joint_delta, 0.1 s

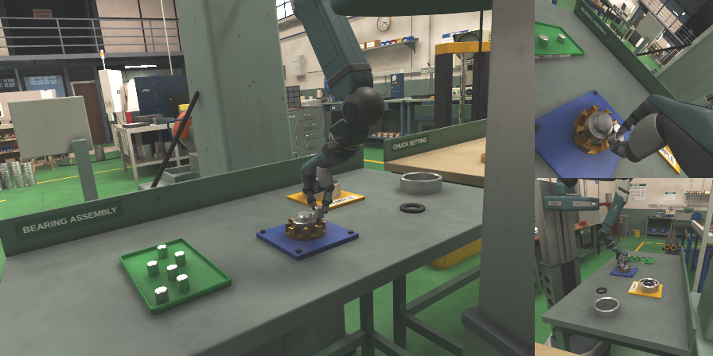R joints -22 81 126 -64 0, 359 135 67, 0 0 -100, 93 37 0, 6, tips 15 31 124, 15 61 125, 7 45 63. Torso joints 969. Base. Camera -348 425 318, 94 -24 -23, -27 -96 -9

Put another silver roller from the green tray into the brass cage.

R500507493501499494t501515495i502485495 B500500500
